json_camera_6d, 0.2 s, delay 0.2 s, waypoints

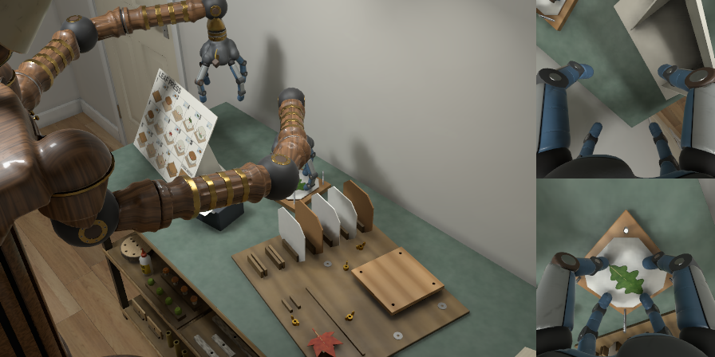R 83 0 1904, 5 80 60, 70 40 -59, 88, tips 0 -54 179, 53 0 179, 0 54 179, -53 0 179. L -151 -305 2007, 5 80 60, -72 45 -54, 152, tips 0 86 179, 85 0 179, 0 -85 179, -85 0 179. Base. Camera 1193, -5 -80 -60
{"right": {"position": [0.083, 0.000, 1.904], "rotation": [0.711, -0.451, 0.539, 0.701, 0.398, -0.592], "gripper": 0.088, "thumb": [0.000, -0.054, 0.179], "index": [0.053, 0.000, 0.179], "middle": [0.000, 0.054, 0.179], "ring": [-0.053, 0.000, 0.179]}, "left": {"position": [-0.151, -0.305, 2.007], "rotation": [0.695, 0.400, -0.598, -0.717, 0.445, -0.536], "gripper": 0.152, "thumb": [0.000, 0.086, 0.179], "index": [0.085, 0.000, 0.179], "middle": [0.000, -0.085, 0.179], "ring": [-0.085, 0.000, 0.179]}, "base": [0.000, 0.000, 0.000]}

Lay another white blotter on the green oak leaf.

{"right": {"position": [0.082, -0.001, 1.904], "rotation": [0.717, -0.448, 0.534, 0.695, 0.403, -0.596], "gripper": 0.091, "thumb": [0.000, -0.056, 0.179], "index": [0.056, 0.000, 0.179], "middle": [0.000, 0.056, 0.179], "ring": [-0.055, 0.000, 0.179]}, "left": {"position": [-0.152, -0.306, 2.007], "rotation": [0.687, 0.401, -0.606, -0.725, 0.440, -0.530], "gripper": 0.152, "thumb": [0.000, 0.086, 0.179], "index": [0.085, 0.000, 0.179], "middle": [0.000, -0.085, 0.179], "ring": [-0.085, 0.000, 0.179]}, "base": [0.001, 0.001, 0.000]}
